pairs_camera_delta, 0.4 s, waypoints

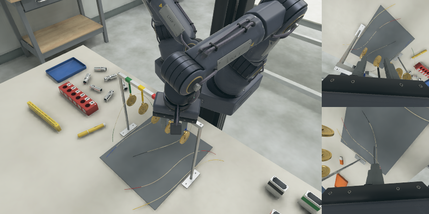R 90 12 873, -10 93 36, 13 -35 93, 0. L 35 55 668, -4 55 83, -98 -18 7, 42. Base. Camera 1654, 0 -70 -72

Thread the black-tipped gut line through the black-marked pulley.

R: position x=+3 y=-6 z=-48 rotation rx=-3.7 ry=-35.8 rz=-9.1 grip=+1 | L: position x=+0 y=+0 z=+0 rotation rx=+0.0 ry=+0.1 rz=+0.0 | base forward=+0 left=+0 turn_left=+0.0
